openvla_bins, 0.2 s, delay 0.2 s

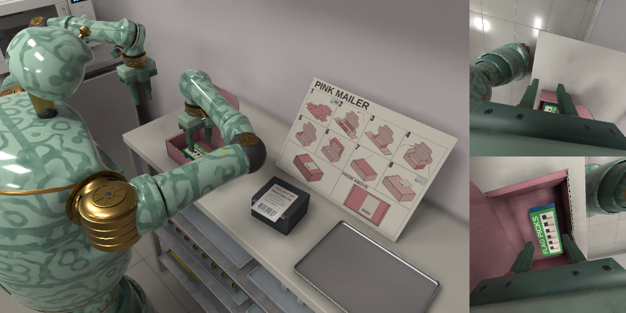R -109 -41 1112, -1 75 66, -74 44 -51, 56. L -300 -190 1156, 0 77 64, 73 -43 52, 36. Base. Camera 775, 0 -76 -65

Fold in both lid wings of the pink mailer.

150 127 98 130 127 129 102 163 117 124 124 131 125 83 128 128 128
